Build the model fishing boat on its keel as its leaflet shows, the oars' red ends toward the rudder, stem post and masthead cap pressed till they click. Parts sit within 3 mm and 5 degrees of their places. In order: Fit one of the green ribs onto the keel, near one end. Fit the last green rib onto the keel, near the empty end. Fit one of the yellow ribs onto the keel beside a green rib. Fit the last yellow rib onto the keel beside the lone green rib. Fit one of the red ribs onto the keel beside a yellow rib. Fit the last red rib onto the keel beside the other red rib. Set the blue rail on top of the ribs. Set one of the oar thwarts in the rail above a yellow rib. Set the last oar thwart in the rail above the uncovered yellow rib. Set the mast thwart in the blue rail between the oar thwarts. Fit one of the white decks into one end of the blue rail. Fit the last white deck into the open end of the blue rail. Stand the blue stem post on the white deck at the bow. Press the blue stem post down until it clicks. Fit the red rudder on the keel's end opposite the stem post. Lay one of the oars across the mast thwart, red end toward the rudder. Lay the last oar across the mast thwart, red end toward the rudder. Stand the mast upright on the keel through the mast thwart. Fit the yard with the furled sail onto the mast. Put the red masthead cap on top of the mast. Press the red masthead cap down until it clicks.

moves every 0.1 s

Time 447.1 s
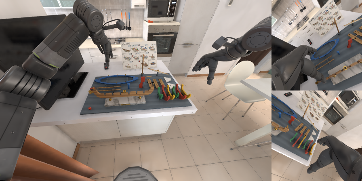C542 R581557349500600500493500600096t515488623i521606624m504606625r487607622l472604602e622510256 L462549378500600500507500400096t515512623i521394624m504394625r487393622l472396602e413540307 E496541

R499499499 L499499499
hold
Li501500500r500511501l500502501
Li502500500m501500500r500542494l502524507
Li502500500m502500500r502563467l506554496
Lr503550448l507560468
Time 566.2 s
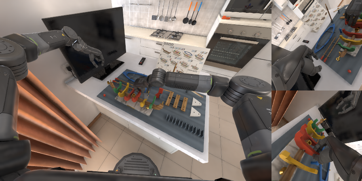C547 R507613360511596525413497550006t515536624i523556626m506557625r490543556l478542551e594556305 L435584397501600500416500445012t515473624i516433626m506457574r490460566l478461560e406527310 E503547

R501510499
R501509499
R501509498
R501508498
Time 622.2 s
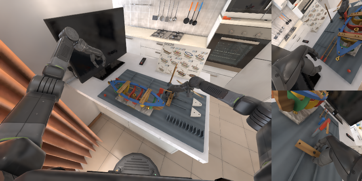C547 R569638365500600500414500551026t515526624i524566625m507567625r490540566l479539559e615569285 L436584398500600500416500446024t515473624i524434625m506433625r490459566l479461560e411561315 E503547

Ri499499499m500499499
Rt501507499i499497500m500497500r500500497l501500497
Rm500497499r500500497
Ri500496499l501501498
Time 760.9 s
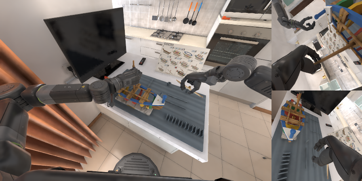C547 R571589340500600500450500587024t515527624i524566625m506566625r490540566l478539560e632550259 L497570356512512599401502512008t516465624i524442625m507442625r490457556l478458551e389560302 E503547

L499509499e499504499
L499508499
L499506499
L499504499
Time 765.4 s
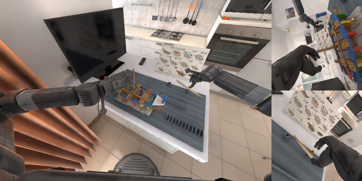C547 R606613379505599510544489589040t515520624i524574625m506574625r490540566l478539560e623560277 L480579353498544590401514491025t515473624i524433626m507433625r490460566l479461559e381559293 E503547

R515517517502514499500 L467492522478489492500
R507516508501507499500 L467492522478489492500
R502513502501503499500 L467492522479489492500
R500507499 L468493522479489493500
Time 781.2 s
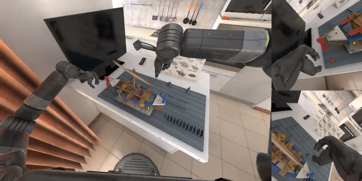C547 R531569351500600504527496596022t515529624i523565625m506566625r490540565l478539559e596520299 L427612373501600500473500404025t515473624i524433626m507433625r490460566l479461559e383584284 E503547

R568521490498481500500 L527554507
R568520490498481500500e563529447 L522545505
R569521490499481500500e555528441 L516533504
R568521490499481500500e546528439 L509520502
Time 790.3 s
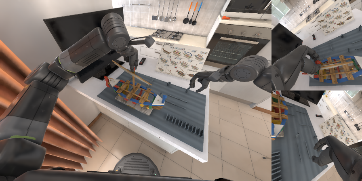C547 R585589343499600500474500597024t515528624i523566625m506567626r490540566l478539559e633544254 L496564357504600503474504403010t515467624i524443626m506441625r490458559l479460554e417550319 E503547

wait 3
Lt500497500i499502500m500501500
Lt500501500i500501500m500501500
Li500499500m500499500
Lt500501500i500498500m500498500
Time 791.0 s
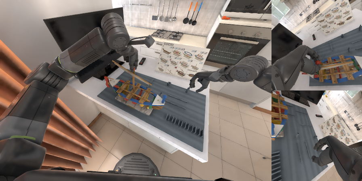C547 R585589343499600500474500597024t515528624i523566625m506567626r490540566l478539559e633544254 L496564357503600503474504403012t514468624i524443626m506440625r490458559l479460554e417550319 E503547

Lt500502500i500497500m500497500
Lt500503500i500497500m500497500
Lt500505500i500491500m500494500r500500502l500500502
Lr500502503
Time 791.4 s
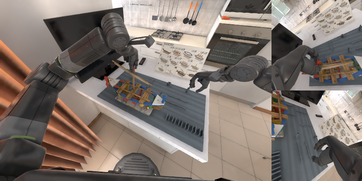C547 R585589343499600500474500597024t515528624i523566625m506567626r490540566l478539559e633544254 L496564357503600503474504403022t514472624i524436626m506434625r490458560l478460555e417550319 E503547

Lt501502500m500497500r500502504
Lr500502503l500500502
Lr500500502
Li500500499r500500502l500500502
hold
Lr500500502
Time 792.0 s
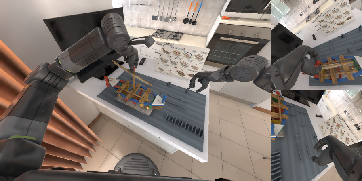C547 R585589343499600500474500597024t515528624i523566625m506567626r490540566l478539559e633544254 L496564357503600503474504403026t515474624i524433625m506433625r490460566l478460558e417550319 E503547

Ll501501502
hold
Ll500501501
hold
L498495499
L498490498t500497500i500502500m500503500
L498486498t500495500i500504500m500505500l501500500
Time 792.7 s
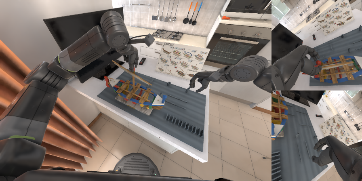C547 R585589343499600500474500597024t515528624i523566625m506567626r490540566l478539559e633544254 L496562356504600503474504403025t515473624i524433625m506433625r490460566l478461560e417550319 E503547

L498485499499500501500t500495500m500505500
L497488499498500502500t500496500i500504500m500505500
L497493499498500503500t500496500i500504500m500505500
L497497499498500502500t500496500i500504500m500505500
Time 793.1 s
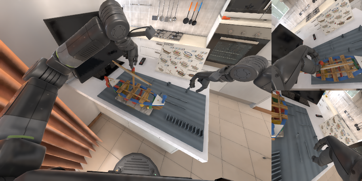C547 R585589343499600500474500597024t515528624i523566625m506567626r490540566l478539559e633544254 L495558356501600501474501403013t515467624i524438625m506440625r490460566l479461560e419546319 E503547

Lt500496500i500504500m500505500
L498502499t500496500i500504500m500505500
L498505499t500496500i500504500m500505500
L498506499t500496500i500504500m500505500
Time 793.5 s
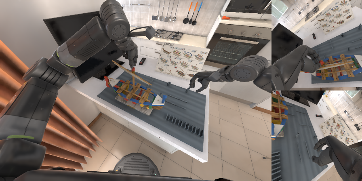C547 R585589343499600500474500597024t515528624i523566625m506567626r490540566l478539559e633544254 L495559356500600500474500403002t516462624i524443625m506447626r490460566l479461560e419547319 E503547

L499505499t499495500i500504500
L499504499i500505500
L499505498t500496498i499501499m500502499
L499506499t501493497i498502499m500503498r500499498l500500498
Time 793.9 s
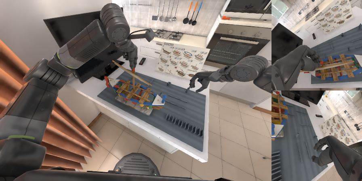C547 R585589344499600500474500597024t515528624i523566625m506567626r490540566l478539559e633544254 L495560357501600500474501403000t515460625i524446626m506450625r490460566l479461560e419548320 E503547

L499508499r500500497
Li499503499m500502499r500500497l500500497
Lr500499498
hold
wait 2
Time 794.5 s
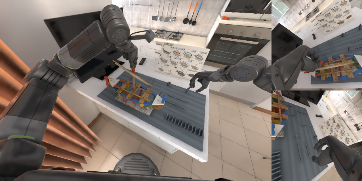C547 R585589344499600500474500597024t515528624i523566625m506567626r490540566l478539559e633544254 L495560357501600501474501403000t515460624i523445625m506451624r490459562l479461556e418548320 E503547

L499506501r500500499l500499499
L499505503
L500504504500500501500
L501503504500500500500
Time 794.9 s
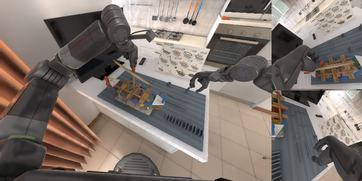C547 R585589344499600500474500597024t515528624i523566625m506567626r490540566l478539559e633544254 L496560358501600501474501403000t515460624i524445625m506451624r490459562l479460555e419548320 E503547

L501502503
L500501502
L500501501500500500500
hold
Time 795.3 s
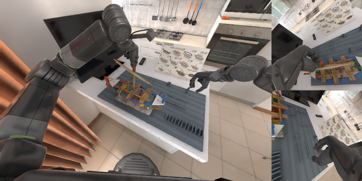C547 R585589344499600500474500597024t515528624i523566625m506567626r490540566l478539559e633544254 L496560359501600501474501403000t515459624i524445625m506451625r490459562l479460555e420548320 E503547

L499501499
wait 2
L498501498
L497501496
L497500495
L497500495500500500500
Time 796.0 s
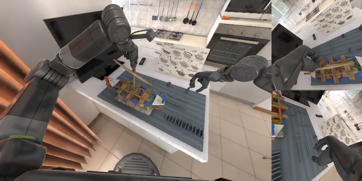C547 R585589344499600500474500597024t515528624i523566625m506567626r490540566l478539559e633544254 L496560358501600501474501403000t515459624i524445625m506451625r490459562l479460555e419548320 E503547

hold
hold
L498499499
L499497499
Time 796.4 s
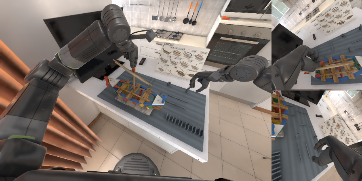C547 R585589344499600500474500597024t515528624i523566625m506567626r490540566l478539559e633544254 L496560357501600501474502403000t515459624i524445625m506451625r490459562l479460555e419548320 E503547

L499495499t500495498
L499493499t500494498r499500499
L498487499r499499498l500500499
L498480499m499503498r500500498l500500498
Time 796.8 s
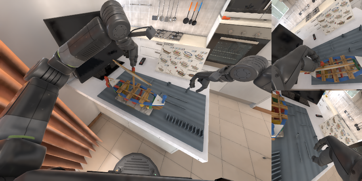C547 R585589343499600500474500597024t515528624i523566625m506567626r490540566l478539559e633544254 L496558357501600501474501403000t516458623i523447625m506450625r490459561l478460555e420546320 E503547

L497476500500503500500t500501500i500496501m500496500r501500500l501500500
L495477503500506500500t499515501i502485501m500483501r500500502l500500502
L490482509501512500500t499525501i501482501m500480501r500500504l500500503
L484488514500519500500i500482500m500479501l500500503
